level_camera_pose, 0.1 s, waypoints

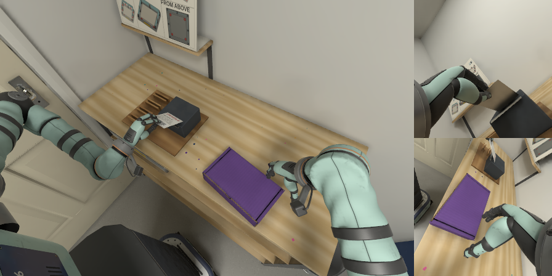R 165 506 165, 12 97 -21, -46 24 85, 76, tips 13 -5 104, 18 84 105, 3 84 105. L -197 509 392, 52 47 71, -28 88 -38, 0, tips 13 -34 104, 18 -42 105, 4 -43 105. Base. Camera 646, -5 84 54, 100 6 0
R541627291512597479454524585076t500500500i500500500m500500500 L451627348552547571472588462000t500500500i500500500m500500500 B500500500

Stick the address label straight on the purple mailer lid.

R541627291511597479454524586075t500501500 L461622339550548572471588461000t501493497i499506498m501504498
